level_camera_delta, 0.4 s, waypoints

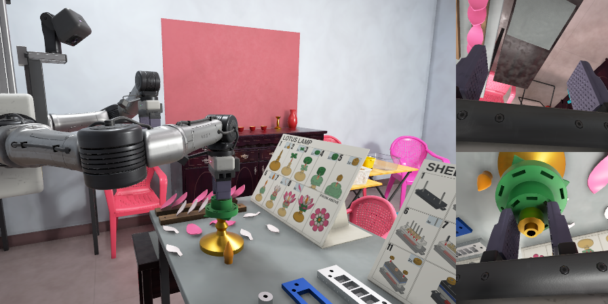R -19 243 755, 1 100 0, -23 0 97, 35. L -295 101 1093, 0 100 0, -57 0 82, 94. Base. Camera 1178, 0 17 98, 100 0 0

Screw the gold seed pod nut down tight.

R500500500500390500500 L500500500 B500500500
